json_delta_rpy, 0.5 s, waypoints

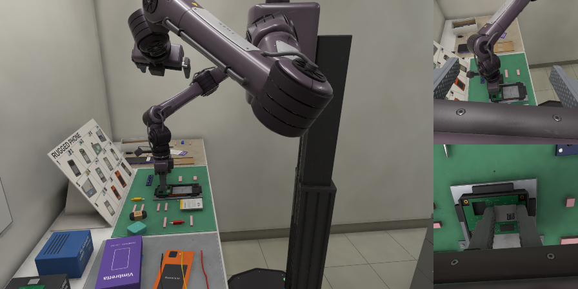R 457 -22 31, 1 0 -100, 24 -97 0, 25. L 352 174 494, 15 -88 -45, -99 -11 -13, 110. Base. Camera 100 932 562, 14 -93 -34, -99 -14 0

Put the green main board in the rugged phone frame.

{"right": {"position": {"x": -0.2, "y": 0.4, "z": -5.2}, "grip": 0.21}, "left": {"position": {"x": 0.0, "y": 0.1, "z": 0.0}, "rotation": {"roll": 0.0, "pitch": -0.1, "yaw": 0.0}}}
